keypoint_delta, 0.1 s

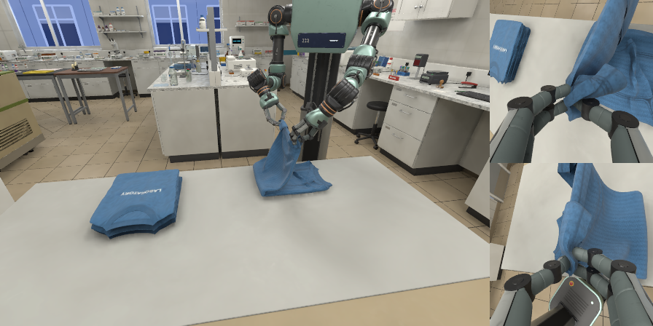R 160 370 1063, 45 76 -47, -89 38 -24, 0, tips 0 -8 143, 12 9 145, -12 7 145. L 193 369 846, -57 81 17, 78 46 43, 0, tips 0 8 143, 12 -8 145, -12 -10 145. Base. Camera 1412, -1 48 88, 100 1 0

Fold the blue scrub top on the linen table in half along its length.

R502499500t500517490i500486494m500487495 L502499500496499498503503502t500483491i500513493m500514493 B503495500
